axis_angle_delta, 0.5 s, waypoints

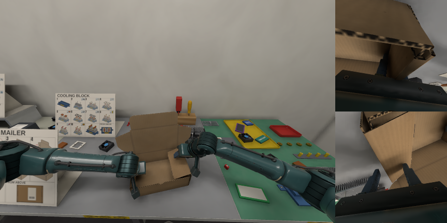R 483 -68 81, 42 31 -85, -19 95 25, 58. L 436 165 23, 43 16 -89, -20 98 8, 17. Base. Camera 118 0 545, 86 1 -50, 1 -100 0

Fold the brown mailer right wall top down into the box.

right position: -0.2 1.8 -0.8; rotation: -0.97 -0.23 0.04 5.2; gripper: 5.4
left position: 0.1 0.5 -1.2; rotation: 0.25 -0.96 -0.09 1.4
base: 0.0 0.0 0.0
